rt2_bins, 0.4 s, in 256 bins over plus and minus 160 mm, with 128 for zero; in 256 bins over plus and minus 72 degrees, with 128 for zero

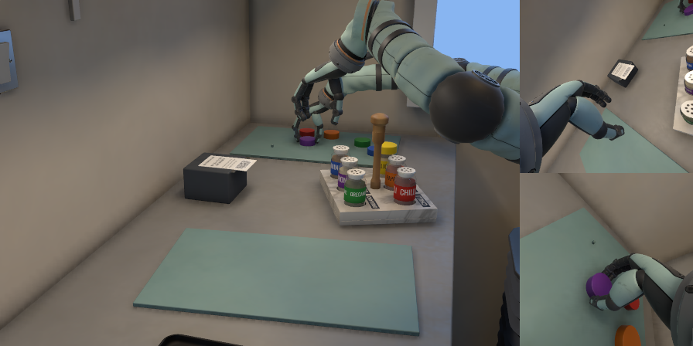R 722 -424 25, 0 0 -100, 99 -14 0, 39, tips 13 14 104, 20 66 105, 5 66 105. L 583 120 239, 1 0 -100, -97 26 -1, 47, tips 13 -10 104, 20 -69 105, 6 -69 106. Base. Camera 370 1195 530, 27 -90 -35, -96 -29 -1

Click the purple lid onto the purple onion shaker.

0 127 132 143 128 128 133 180 128 128 128 128 128 128 128 128 128 128 128 128 128 128 128 107 128 128 128 128 128 128 128 128 128 128 128 128
